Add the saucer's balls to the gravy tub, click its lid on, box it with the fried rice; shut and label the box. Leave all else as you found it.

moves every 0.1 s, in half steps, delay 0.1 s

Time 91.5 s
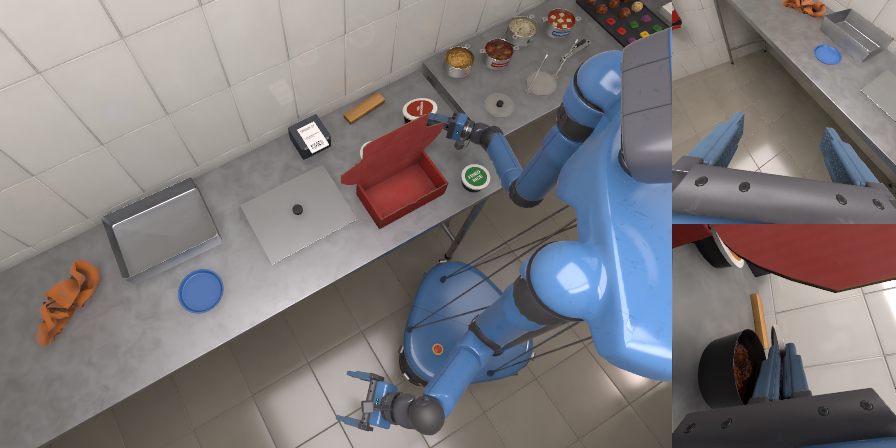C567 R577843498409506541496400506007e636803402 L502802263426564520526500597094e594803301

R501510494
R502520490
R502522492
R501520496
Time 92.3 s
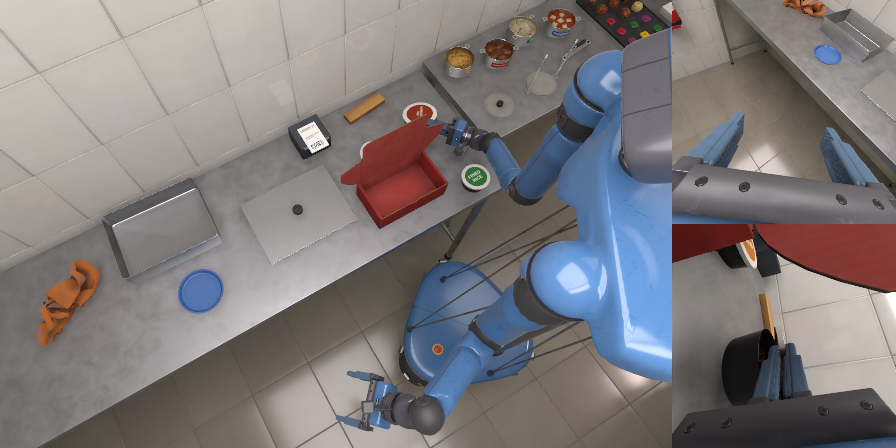C567 R578851495409506541496400506007e636803405 L502802263426564520526500597094e594803301

R503514494
R503512494500500500505
hold
R500498498500500498509
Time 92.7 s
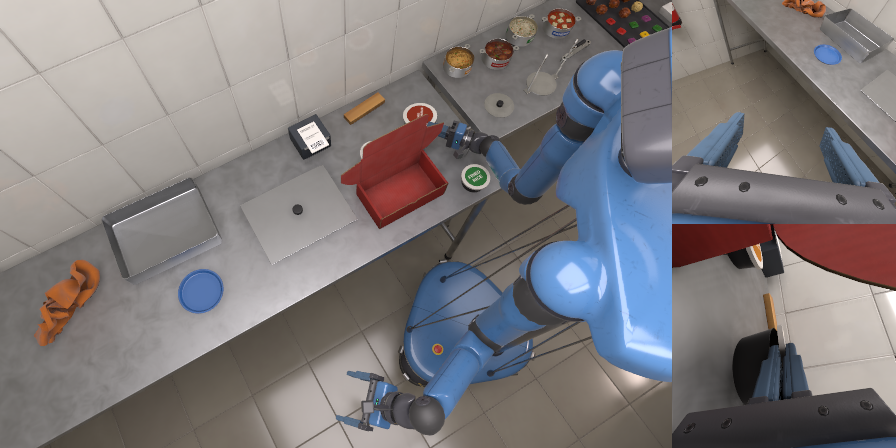C567 R578853494409505542497400506007e636803405 L502802263426564520526500597094e594803301

R500494500
R500496498
R506498491
R511500484
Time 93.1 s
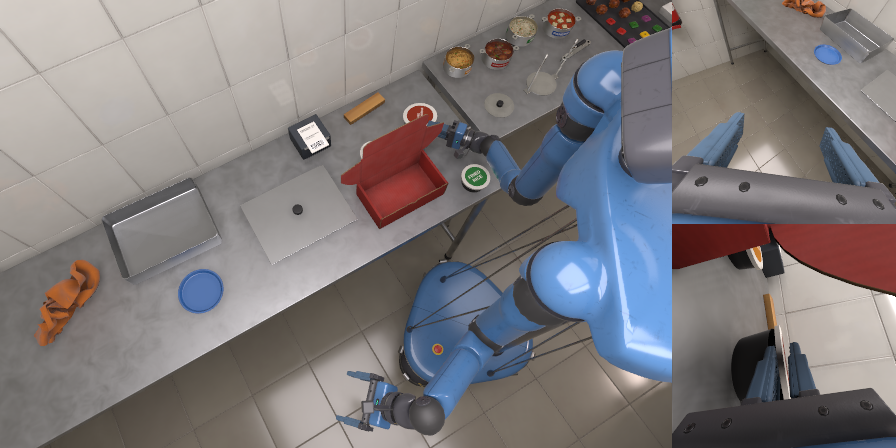C567 R579852494409506542496400506016e636803404 L502802263426564520526500597094e594803301

R512500480
R512498480
R514500480
R514500482
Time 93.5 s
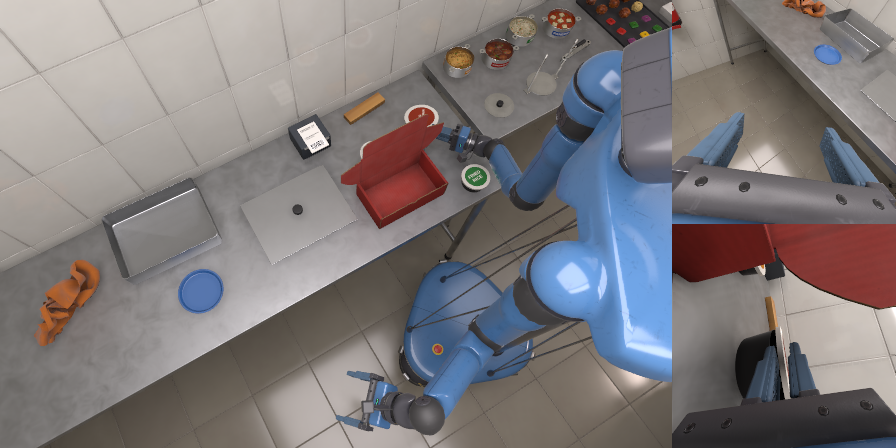C567 R582852489409506542496400506016e636803399 L502802263426564520526500597094e594803301

R508498489
hold
hold
hold
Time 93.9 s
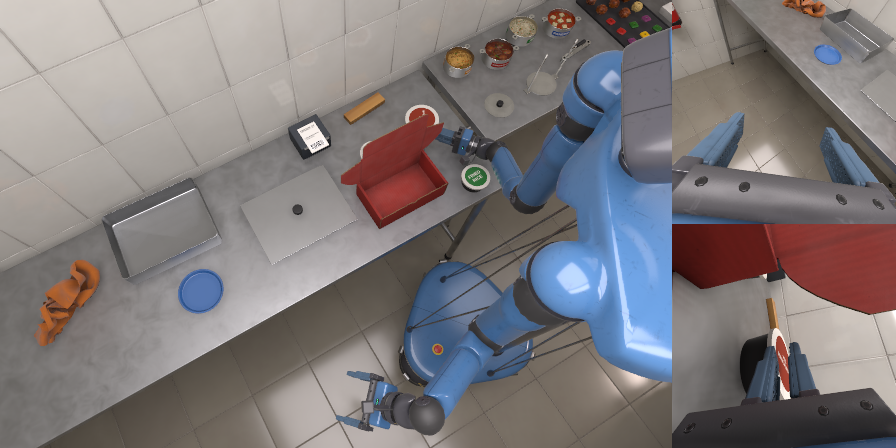C567 R583852488409506542496400506016e636803398 L502802263426564520526500597094e594803301

hold
R500500500
R500502500
hold
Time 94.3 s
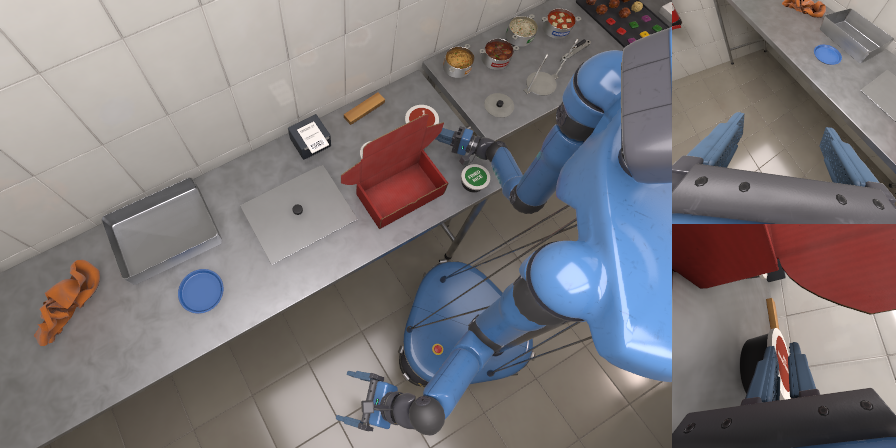C567 R583852488409506542496400506016e636803398 L502802263426564520526500597094e594803301

hold
hold
R500506500
R500510502
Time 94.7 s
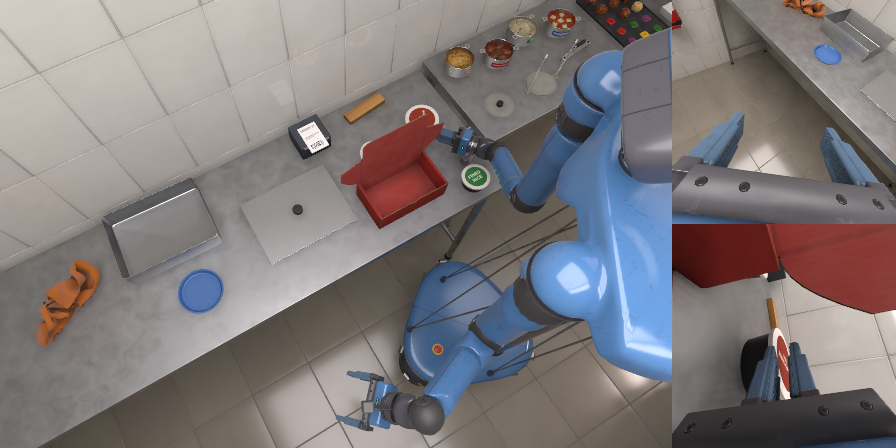C567 R583853488409506542496400506016e636803398 L502802263426564520526500597094e594803301

R497508506
R497502507
R496500509
R494500509
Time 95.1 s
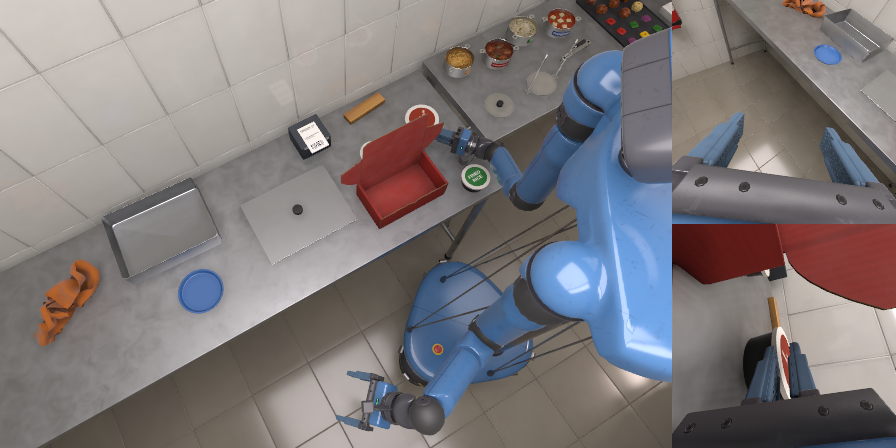C567 R582854489409506542496400506016e636803401 L502802263426564520526500597094e594803301

R494500509
R495500507
hold
R500498502
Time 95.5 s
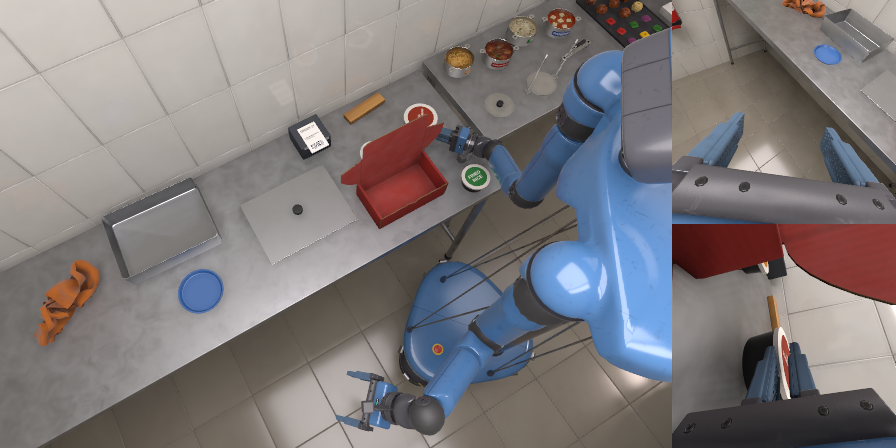C567 R581854491409506541496400506016e636803402 L502802263426564520526500597094e594803301

hold
hold
R500500500
R500490498496498499500
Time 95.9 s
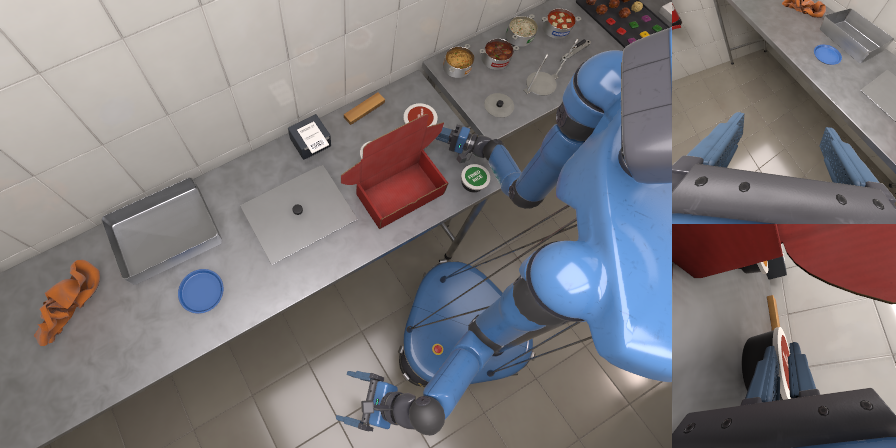C567 R581854491409506542496400506016e636803402 L502802263426564520526500597094e594803301

R501470496486498497500
R501458506471500492496
R498460532458510488500
R494466554448518484493
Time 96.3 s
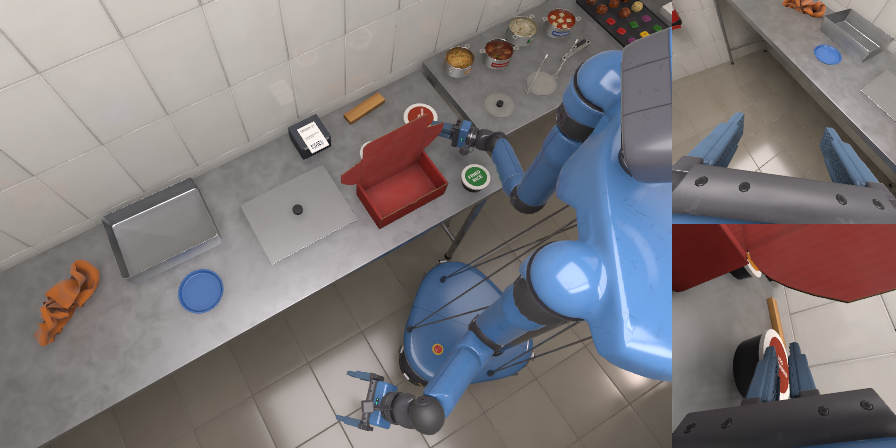C567 R581847494411520541490404526016e636803397 L502802263426564520526500597094e594803301

R490470565446520484500
R490474565446522484500
R491484545446522484500
R492494523446520486500
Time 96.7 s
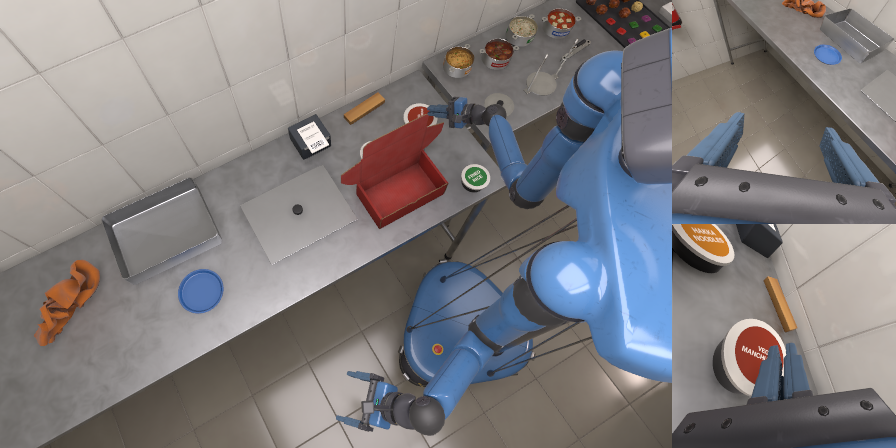C567 R579841506421547540486424563008e636803404 L502802264426564520526500597094e594803301

R490498510442518485500
R489498504438518482503
R490498500436520482503
R490498500436520482492
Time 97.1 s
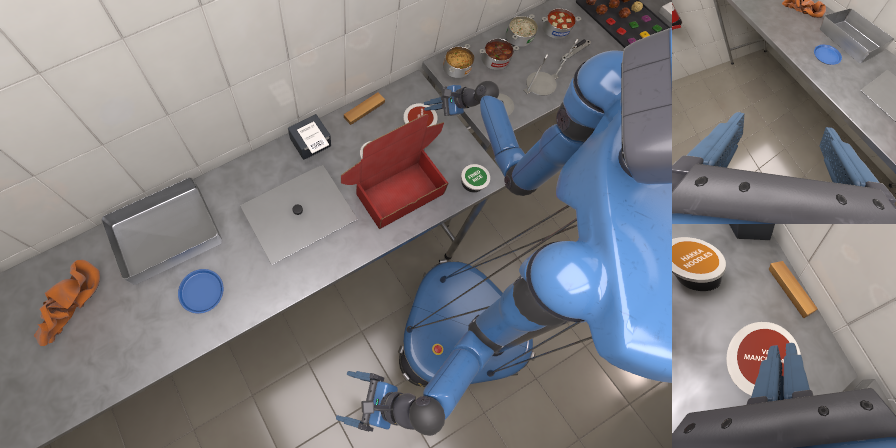C567 R576841507434571523490461591011e633802416 L502802263426564520526500597094e594803301

R488498500436520482500
R488496500442518483500
R492496498465510489500
R498496498488504498500
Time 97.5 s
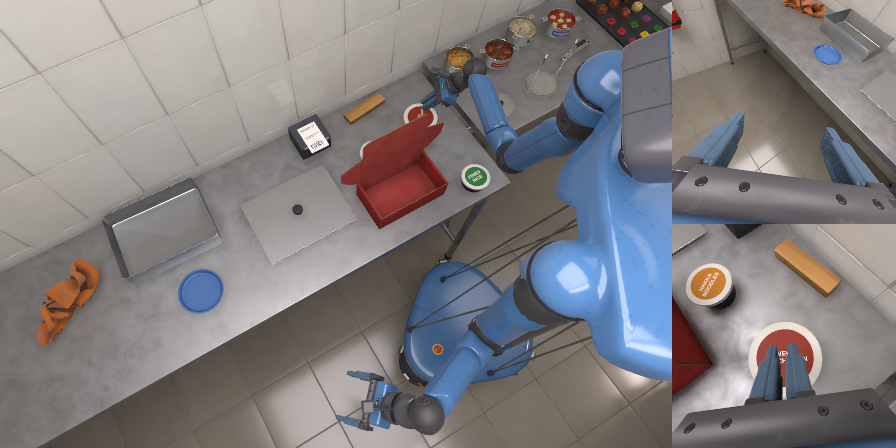C567 R574840508444583500499499600000e628799430 L502802264426564520526500597094e594803301

hold
hold
R500500500
hold
